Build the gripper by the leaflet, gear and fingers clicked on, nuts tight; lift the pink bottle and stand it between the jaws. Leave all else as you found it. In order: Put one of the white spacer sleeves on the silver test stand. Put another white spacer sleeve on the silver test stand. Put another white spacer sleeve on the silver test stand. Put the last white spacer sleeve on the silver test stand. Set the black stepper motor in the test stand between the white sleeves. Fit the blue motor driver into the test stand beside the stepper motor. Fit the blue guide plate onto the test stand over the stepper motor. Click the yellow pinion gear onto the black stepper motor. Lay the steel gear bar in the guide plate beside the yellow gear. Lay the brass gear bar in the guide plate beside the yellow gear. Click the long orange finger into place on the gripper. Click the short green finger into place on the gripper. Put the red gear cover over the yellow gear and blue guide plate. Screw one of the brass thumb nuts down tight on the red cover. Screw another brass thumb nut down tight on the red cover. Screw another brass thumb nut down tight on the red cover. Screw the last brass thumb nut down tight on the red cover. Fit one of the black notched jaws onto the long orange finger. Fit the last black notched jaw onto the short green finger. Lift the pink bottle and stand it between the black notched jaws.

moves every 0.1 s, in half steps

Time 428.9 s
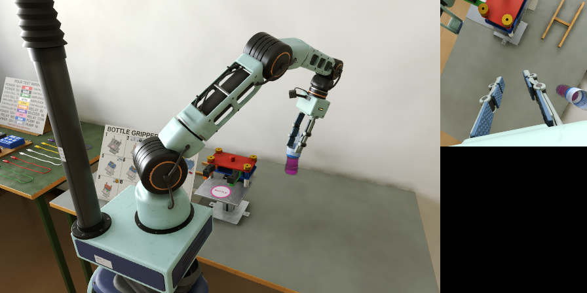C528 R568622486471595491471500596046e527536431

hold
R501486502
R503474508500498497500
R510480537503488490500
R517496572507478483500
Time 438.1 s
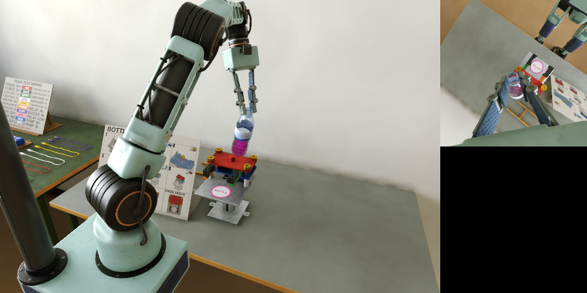C528 R521582471516594471411501455025e488520409

B471500500
B487500500
hold
hold
hold
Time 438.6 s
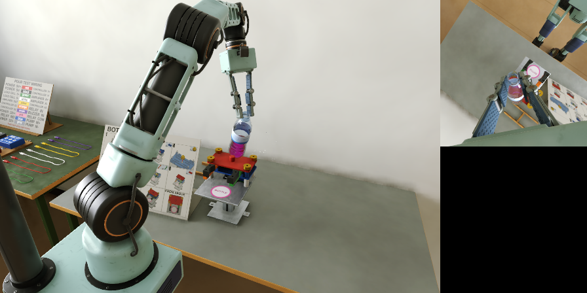C528 R519583467515594470411500455026e485520402

hold
hold
R500490500500500500500
R500480500
R499470498504498502500
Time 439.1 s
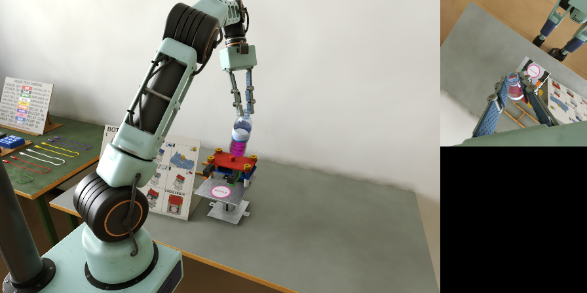C528 R519580467516594471411501455026e485520403

R495464496509494506500
R490462493516490508500
R485464489521486512500
R478470484524484517500
R474476482527484517500
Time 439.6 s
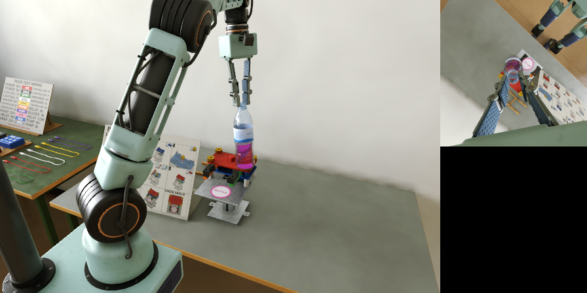C528 R515572464508599489417501445024e482512391

R472480481528484519500
R469484481527484520500
R469488481525484521500
R468490479522484521500
R469492478521486519500
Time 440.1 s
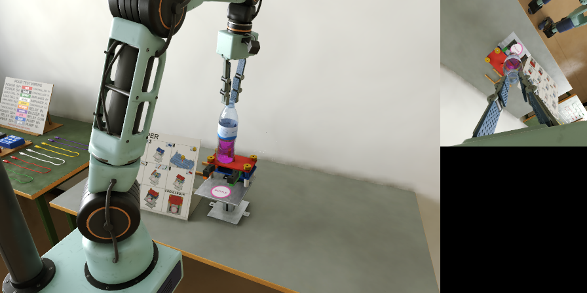C528 R507569459489598514426501433024e472505374

R469498478520486518500
R474506482517488517500
R481514487512492513500
R491520494506496508500
R496518498
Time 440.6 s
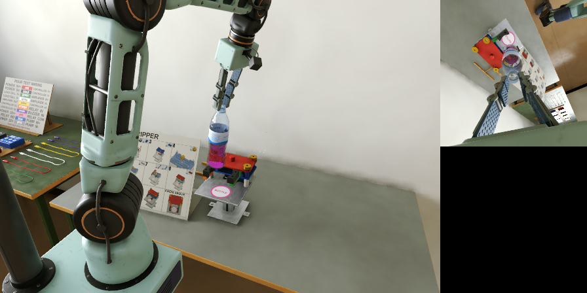C528 R501572455476594523431501427025e465502369

R502510499
R502502499
hold
hold
hold
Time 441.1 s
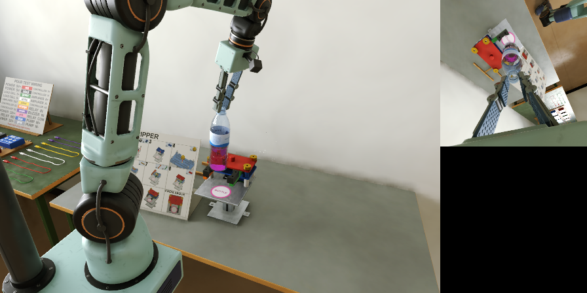C528 R502573455477594523431501427024e465502369

hold
hold
R498498501
hold
hold
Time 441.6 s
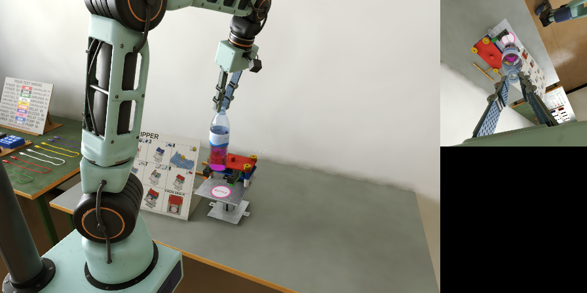C528 R501573455477594523431501427024e465502369

hold
R504514499503500500500
R506528498
R503536498
R499542498
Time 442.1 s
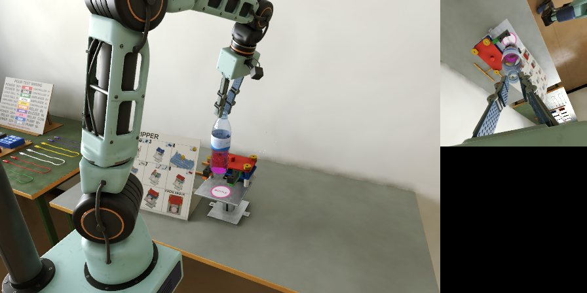C528 R502578455477594525431502428024e465502369

R497554502
R496560505
R493570507
R487580507
R506494508502500499500
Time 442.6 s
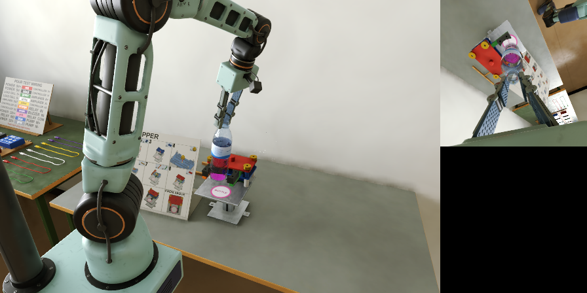C528 R502586456477594524431501427025e467503369

hold
hold
R500500503
hold
hold
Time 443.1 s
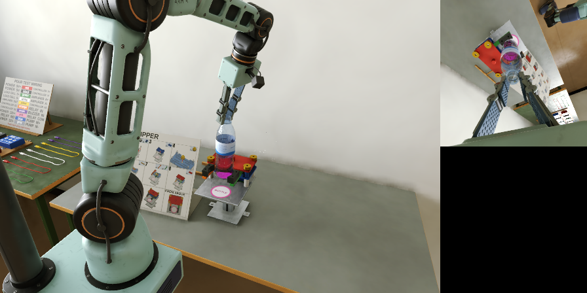C528 R504582455478594525431503428024e466502369

hold
hold
hold
hold
hold
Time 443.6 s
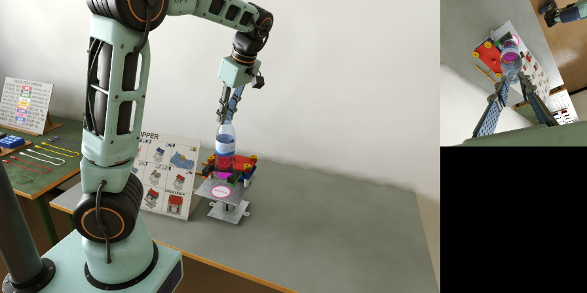C528 R504582455478594525431504428024e466502369

hold
R496500501
R491500501
R490498500
R490498500
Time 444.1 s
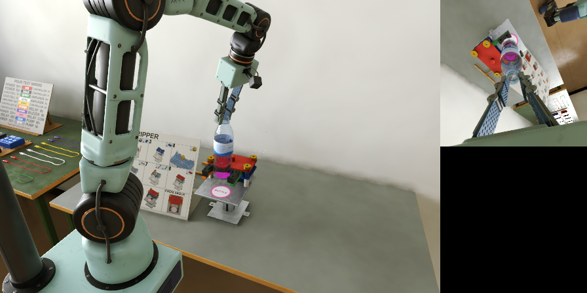C528 R502582455478594526431504428024e464502368

R491498501
R491498501
hold
hold
hold
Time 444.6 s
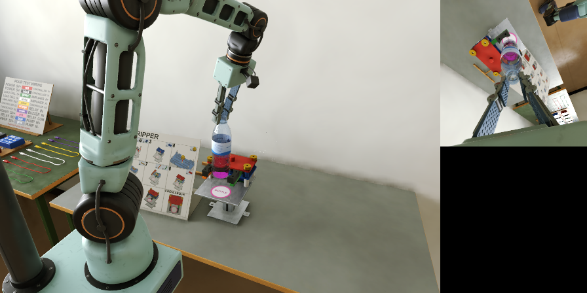C528 R501582455478594526431504428024e463502368

hold
hold
hold
R500498497
hold
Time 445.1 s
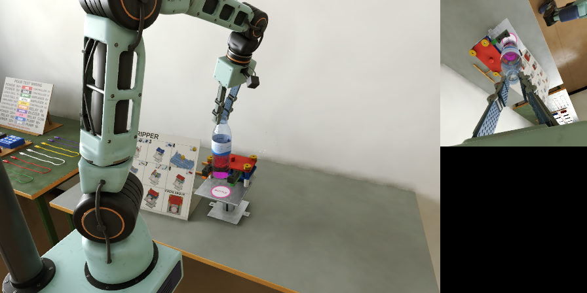C528 R501582455478594526431504428024e463502368

hold
R500500500
hold
R498500501499500498500
R498504501
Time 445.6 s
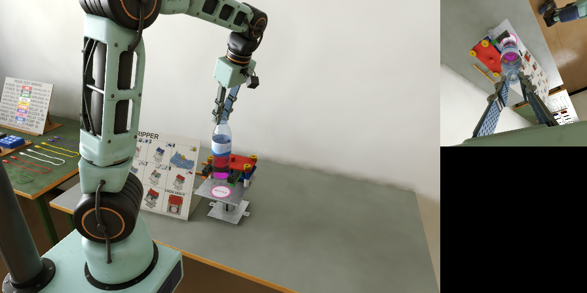C528 R501582455479594525431504428024e463502369

R498506504497500500500
R498508504497500500500
R498508504497500500500
R497508502
R498506504499500498500
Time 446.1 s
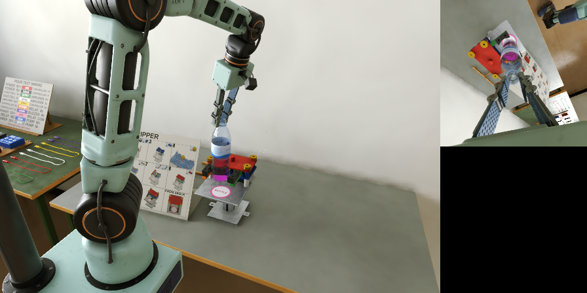C528 R500585456479595523431502428024e465502369

R500506503499500498500
R498508504496500498500
R497508502
R497508502
R500508500
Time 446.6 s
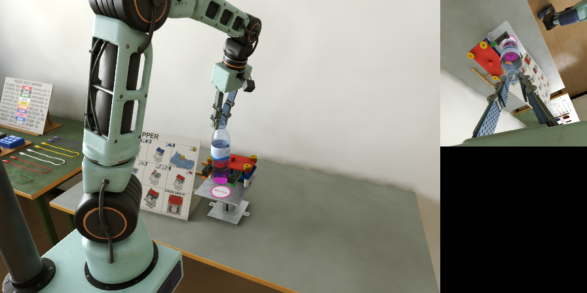C528 R500587457480596521431502428024e466503370

R500508500
R502508499
R500508500
R500508500
R500508500
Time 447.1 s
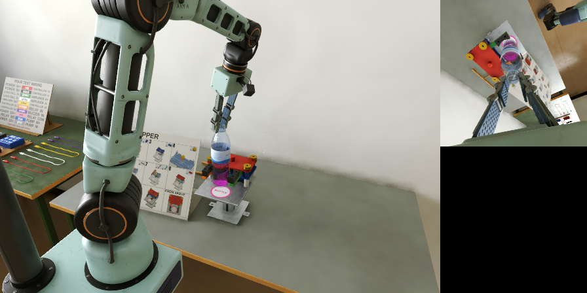C528 R500590457480596521431502428024e467503370

R500510497
R500510497
R500508500
R500508500
R500508500
